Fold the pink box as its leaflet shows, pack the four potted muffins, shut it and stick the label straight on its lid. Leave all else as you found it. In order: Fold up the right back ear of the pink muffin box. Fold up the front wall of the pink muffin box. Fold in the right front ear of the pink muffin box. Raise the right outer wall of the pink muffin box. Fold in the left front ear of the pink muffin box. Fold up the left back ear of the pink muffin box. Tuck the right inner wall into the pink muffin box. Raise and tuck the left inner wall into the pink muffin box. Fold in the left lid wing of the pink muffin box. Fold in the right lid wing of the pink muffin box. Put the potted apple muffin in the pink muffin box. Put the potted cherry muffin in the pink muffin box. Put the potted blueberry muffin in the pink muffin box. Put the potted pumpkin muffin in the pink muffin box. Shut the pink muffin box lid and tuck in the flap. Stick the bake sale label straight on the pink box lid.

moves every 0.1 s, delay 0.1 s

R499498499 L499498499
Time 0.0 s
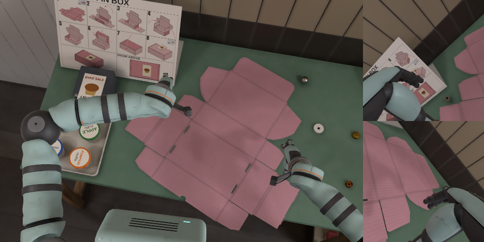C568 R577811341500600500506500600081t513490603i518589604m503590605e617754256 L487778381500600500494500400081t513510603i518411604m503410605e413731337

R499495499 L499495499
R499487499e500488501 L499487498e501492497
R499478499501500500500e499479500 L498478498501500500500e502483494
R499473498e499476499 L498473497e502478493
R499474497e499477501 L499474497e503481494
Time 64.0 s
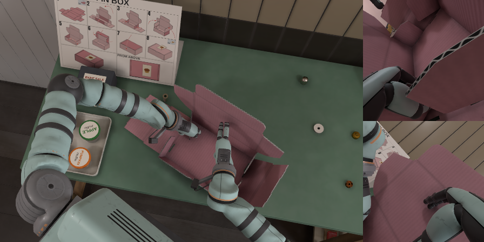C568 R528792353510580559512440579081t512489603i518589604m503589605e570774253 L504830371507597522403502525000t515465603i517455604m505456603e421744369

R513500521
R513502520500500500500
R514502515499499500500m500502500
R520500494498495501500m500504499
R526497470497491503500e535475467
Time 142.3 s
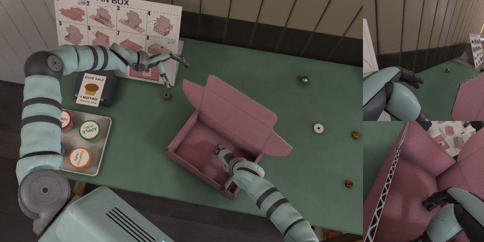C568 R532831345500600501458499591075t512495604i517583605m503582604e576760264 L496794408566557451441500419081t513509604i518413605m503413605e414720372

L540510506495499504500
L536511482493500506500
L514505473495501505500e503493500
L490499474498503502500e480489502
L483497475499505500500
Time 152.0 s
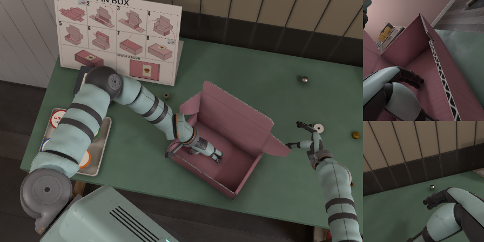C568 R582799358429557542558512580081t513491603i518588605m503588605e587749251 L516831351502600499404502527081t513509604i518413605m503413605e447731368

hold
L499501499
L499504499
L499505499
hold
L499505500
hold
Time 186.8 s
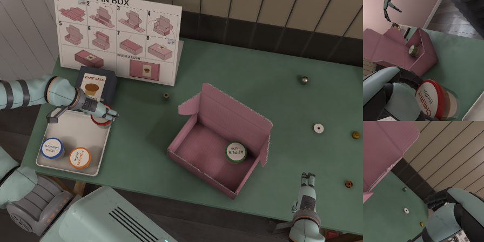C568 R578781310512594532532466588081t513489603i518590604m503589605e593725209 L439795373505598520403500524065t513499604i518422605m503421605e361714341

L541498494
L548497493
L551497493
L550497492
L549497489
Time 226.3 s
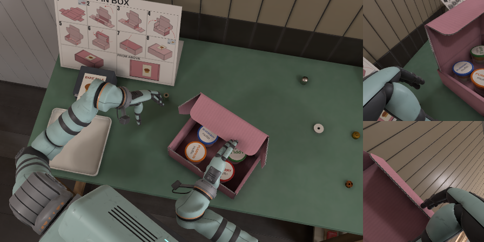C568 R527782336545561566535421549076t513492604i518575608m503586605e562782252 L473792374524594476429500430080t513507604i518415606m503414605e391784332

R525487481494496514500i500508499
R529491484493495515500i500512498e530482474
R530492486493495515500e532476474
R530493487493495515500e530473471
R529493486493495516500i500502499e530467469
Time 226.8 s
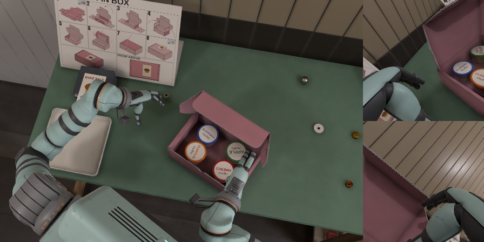C568 R541777327520578560550439562079t513493604i518584606m503586606e578772237 L473792374524594476429500430080t513507604i518415606m503414605e391784332

R528493486493496516500e529461469
R529494488493495515500
R529496490493495515500 L501498501499500499500
R528498494494495516500 L508497509496499495500
R527500499496494517500 L516495519492498490500
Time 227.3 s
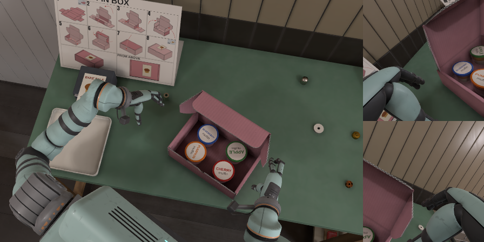C568 R555775321493586550557463573078t513494604i517582606m503586606e589753222 L473792374525594475429500430080t513507604i518415606m503414605e391784332

R527503505497494517500 L519494524490498488500
R525506511499494517500 L519494524490498488500
R523508517501494517500 L518494523490498488500
R521510521503494517500 L518494523491498488500
R519512522503495517500 L517494522491497488500
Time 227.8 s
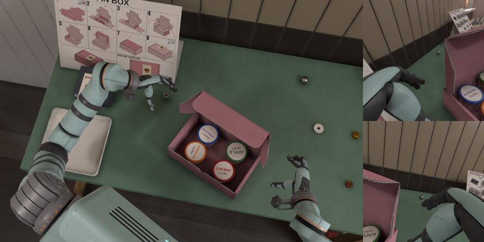C568 R568778325460580543557485581078t513494604i517582606m503586606e593740216 L484789386544580460431501427080t513507604i518415606m503414605e405786337

R517512521503495516500 L517495521491497489500
R517510519503496513500 L515496518492498491500
R516507518503498510500 L512496515494498492500
R512507515503497509500 L510496513495498492500
R500504516503496508500 L517495504496500494500
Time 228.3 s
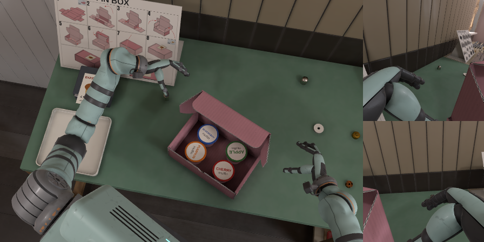C568 R579785338435562543552496585078t513494604i517582606m503586606e593743228 L494786398561561450435502424080t513507604i518415606m503414605e419784342

R479497523502494505500 L531493488498504498500
R465494525500492501500 L535494475500507500500
R462496517500489499500 L526496471501511500500
R464498510500487499500 L519497471500513500500e513499500
R468498510500487500500 L519498474500513500500
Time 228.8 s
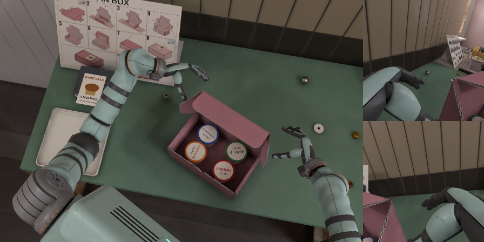C568 R565785348425558532538497593078t513493604i517582606m503586606e590750241 L509784388555558440425503434080t512507604i518415606m503414605e427784343

R477498509500490500500 L517499481500511500500
R488498505500495500500 L509499491
hold
Rt501500500 Lt502499501
hold
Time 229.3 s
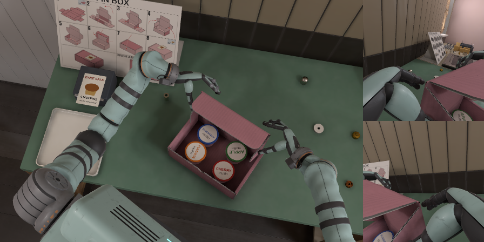C568 R557784351422558523526498596078t512493604i517582606m503586606e588752246 L515784382547558434418502443081t512508604i518415606m503414605e430783344

hold
hold
hold
Rt502501501 L499498499
Lt502499501
L499499499
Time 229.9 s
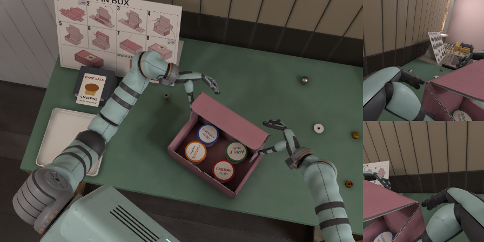C568 R557784351422558523526497596079t512492604i517582606m503586606e588752246 L514784382548558434418502443080t512507604i518415606m503414605e430783344

hold
Rt502502501m500498500 Lt501497501m500502500
R499499498t501507501i500498499m500493500 L498498499t500492501i500505500m500507500
R499499497t501511501i500494499m500489500 L497498498t500488500i500510500m500511500
R498498497t501511500m500490500 L497499497m500510500
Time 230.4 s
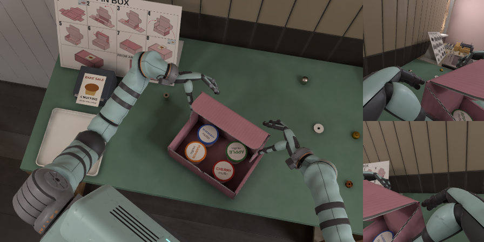C568 R557784351422558523526497596072t512496605i517579607m503582606e588752245 L514784382548558434418502443073t512504605i518418606m503418605e430783343

R497498496m500495500 L497499496t500496500m500505500
R496499495t500502500i500502499m500498500e502496498 L496499496i500494499m500500499
R496500494t500499500 L496499495t500497501i500495501m500500499
R494500492502500498500t501509500i500495500m500496499 L494500492502500498500t501492500i500501500m500504500
R492501489505500496500t502524498i500484500m500491499 L492501489505500497500t501490500i500506500
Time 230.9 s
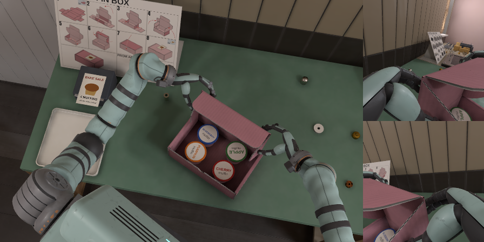C568 R556785349422558523527497596061t512503605i517577606m504574606e589750242 L512784380548558434418503443062t511497605i518420606m503425605e428785341

R491503488507500495500t503538492i500475497m500486497 L491503488507500495500t501491499m500504500
R492504489508500495500t500495499i500503499m500503500 L492504489508500494500t501497500m500503500
R493504490508500495500t500483500i500508499m500507501 L493504490508500494500t500506499i500501499m500497500
R493505490508500494500t500474501i500512499 L493505491508500494500t500508499m500497500
R493507490509500493500t501481500i500507500 L493507491509500493500t500508499
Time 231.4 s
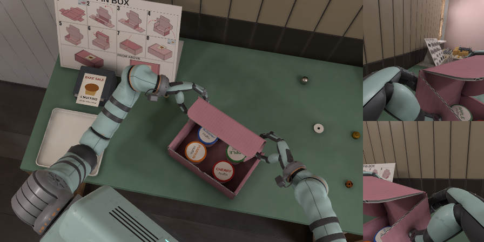C568 R553787343428562532526481595049t512510604i518572605m503572605e589754235 L508787375554562443419519444052t512492604i518426606m503428605e423791333

R493508490511500492500t501488499i500501500 L493508490510500492500t501505500
R492508490511500492500 L492508490511500492500
R492508490511500493500t501498499i500497500 L492509490511500492500
R493509491511500493500t501502501i500497501m500499500 L493510491511500492500i500503500
R494510492512500492500t501523501i500486500m500493499 L494511493511500492500t501499500i500504500
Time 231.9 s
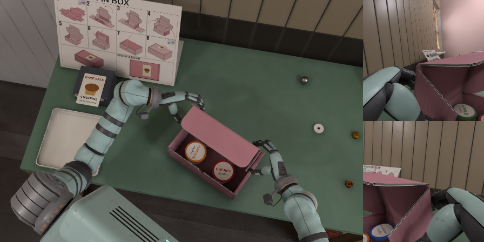C568 R550792338437564545521459589066t513495603i518575605m503573605e583766226 L505792370563563456424542450061t513498604i518424605m503426605e419796321

R495511493512500492500t502540497i499476497m500488498 L495511493511500492500e490504486
R495512493511500492500t502546492i499472495m500486497 L494512493511500492500t500497501i499504501e485503490
R495512494511500493500t502528494i499480496m500493499 L494511495511500492500e487502491
R496512495511501493500t501516494i500479495m500487498 L496511496511500492500t500496500i500499500e493502490
R498513495511501492500t500501499i500484497m500491500 L497511496511500492500t500496500e495502491
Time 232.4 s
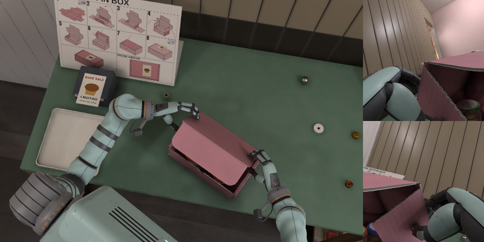C568 R548798335447561559514438577016t514532602i518561605m504560603e565785219 L502799368573561470432562462057t513497605i517428606m503426605e413798314

R498514495510500493500t499494502i499489499m500494501 L497511496510499493500e494502493
R499510497507500496500t499492502i499495499m500499501 L498507498506499495500t500497500e495501496
Rt499494501i499498500m500502501 L500502499502500498500
Rt500495501i500499500m500503501
Rt500496501i500501500 L500498499
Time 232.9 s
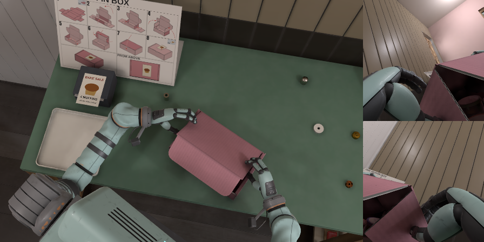C568 R547803334452557567509427568020t512523603i518555605m503555604e554792219 L501803367579557477438572469056t513495604i518427605m503426605e412799313

Rt501496501m500501500
Ri500501500
Rt501497500
hold
R501496499t501500500
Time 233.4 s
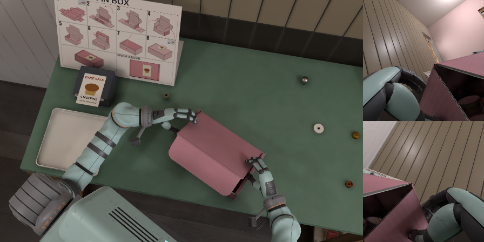C568 R548803334452557567509428568025t512519604i518557605m503557605e554792219 L501803367579558477438572469055t512494604i518427605m503426605e411799312

R506493498t500501500 Lt501499500
R514489493t500500501i500501500m500501500
R520485487t500499500i500501500m500503500 Lt501501500
R516486488494503500500t500497500i500502500m500504500
R506488493488507500500t500495500i500505500m500507500
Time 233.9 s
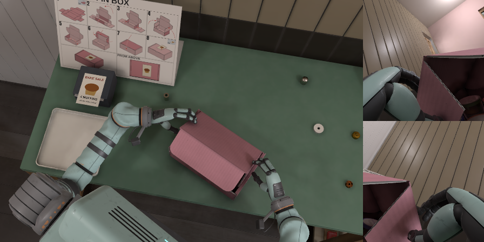C568 R554798330452558566509429570028t512518604i518559605m503558605e562787214 L501803367579557477438572469054t513493604i518426605m503426605e411799312

R500490496486508500500t500490500i500511500m500511500e559443494 Lt500502500
R496488495488506501500t501486500i500516500m500515500e542454498
R497487495488506501500m500513500e503495496
R499488496486509501500e482521498
R502489496485511501500e484520503
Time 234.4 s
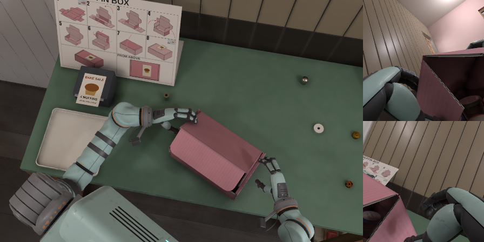C568 R554793328460573555519448583058t513504604i518575605m503575605e574775212 L501803367579557477438572469056t513495604i518426605m503426605e411799312

R502488496485510501500e492511509
R500489497485510501500t500499500 Li500501501
R499489497485509500500
R497489497485509500500
R495489497484509500500 Li500502500
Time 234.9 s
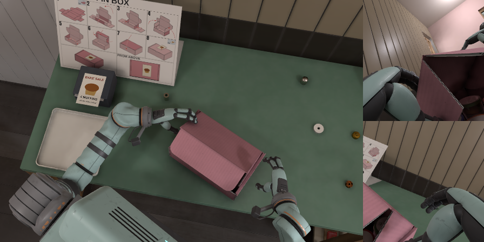C568 R555788325468586539536474589062t513502604i518576605m503577605e573777219 L501803367579557477438572469057t513495604i518426606m503426605e411799312

R492489499484509498500 Lt501501501
R489489500485509497500
R485489502486509496500
R477489504486508494500 Lt500495500i500503500m500502500
R469489508487507491500 Lt501482499i500510500m500506500
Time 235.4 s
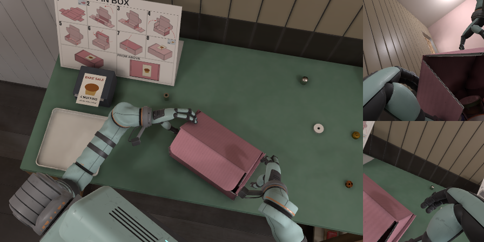C568 R551784325476595520550495587062t513502604i518576605m503577605e577773233 L501803367579558477438572469057t513496605i518426606m503426605e411799312

R460490512488506488500 Lt502467494i499520498m500511499
R456494516490504487500 Lt503464490i499524496m500512498
R455499521493503489500 Lt502481495i499516498m500506499
R457505524496502492500e474484551 Lt501491497i500516497m500511499
R461512526e474489538 Lt500504502i500510498m500507500
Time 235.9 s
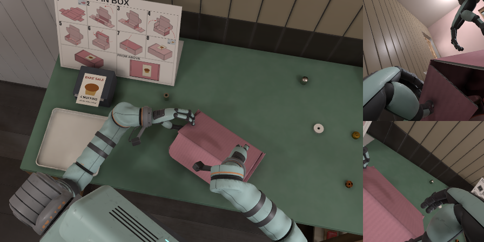C568 R527782334498600501558501581062t513502604i518576605m503577605e567764273 L501803367579557477438572469015t513466600i517438605m503438604e411799312

R472512522 Lt500506502i500508499
R487506510 Lt500507502i500503499m500501500
R498501501 Lt500504502i500503500m500501501
Lt501504502i500502500m500500501
Lt501503501i500501500
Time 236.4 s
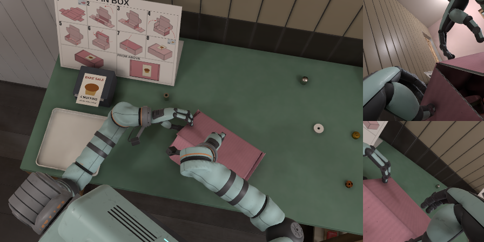C568 R517786342500600500558500581062t513502604i518576605m503577605e561763279 L501803367579557477438572469018t512474603i518443605m503443605e411799312

R500499498500500500500 Lt501503501
hold
R497505494 Lt501500500i500501500
R495512489 Lt500499500i500500501
R497509491 Lt500500499i500499500m500499500
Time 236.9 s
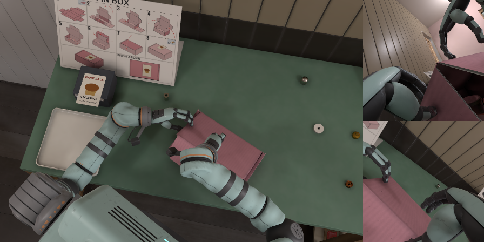C568 R517788340500600500558500581062t513502604i518576605m503577605e560765277 L501803367579557477438572469021t512476604i518442605m503443605e411799312

R499502496 L501498499t500501500i500498500m500497500
L499496502t500502500i500497499m500497500
L495494506t501507501i500495500m500494500
L488489511t501515501i500489500m500490500
L483485515500500501500t501520500i500483499m500486500
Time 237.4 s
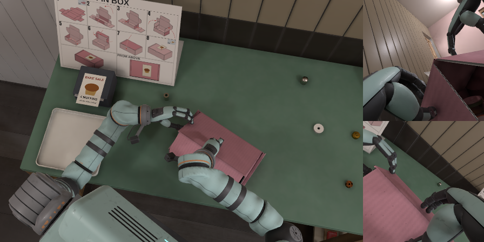C568 R516790339500600500558500581062t513502604i518576605m503577605e560766277 L499801369578558477438572469029t512479604i518437605m503438605e410798315

L492490513500502506500t501520500i500482500m500483500
L506497508500503512500t500519500i500483500m500482500
L513499506500503516500t500516499i500488499m500484500
L515500506500503517500m500489500
L515500506500503517500
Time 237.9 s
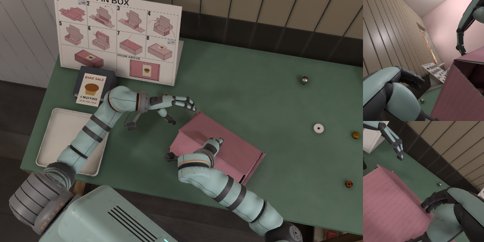C568 R516790339500600500558500581063t513502604i518577605m503577605e560766277 L499799375565571473424559472081t512507604i518413605m503414606e408792328

L514500505500503517500
Ri499500500 L514500505499503516500
L515500506499504516500
L515501506500504517500
R500500499 L515503505500503516500
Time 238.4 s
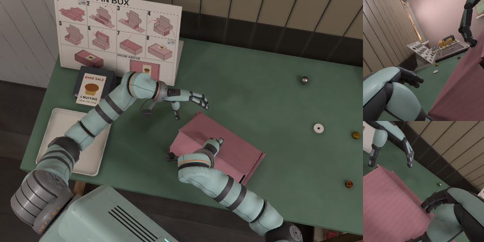C568 R516790339500600500558500581063t513502604i517577605m503577605e560766277 L507801379537587469408531477081t512510603i518411604m503410606e415782345

R500504498506500496500 L514508505500503516500
R500507498512500492500 L513514504500503516500
R500508499513500491500i501500501m500500501 L509525502501502511500
R501508500512500491500 L503535499
R504511502511500491500 L496530492500500501500
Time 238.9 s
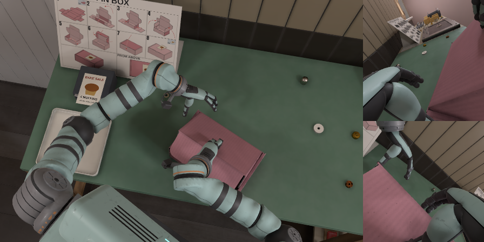C568 R517793340511598516557481580063t513502604i517577606m503577605e560768274 L512811382513594467402507482081t512510603i518411604m503410606e425777350

R507515505511500492500i500499500 L491517487
R508514507505500497500 L493506490
R507511507498500502500i500500499e506490504 L498501496
R504510504499500501500t499502501e503493503
R502510500503500498500t499503501
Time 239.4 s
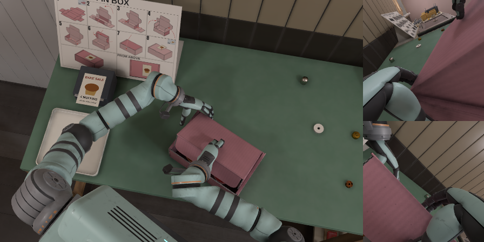C568 R520800344518595524556470577065t513500604i518576606m503577606e562766275 L509819378512594467402506481081t512510603i517410603m503410606e422780348

R499509496505500497500t499504501
R497508495504500497500t499503500i500498500
R498505496503500498500t500508501i500494501m500497500 Li501502501
Ri500493501
hold
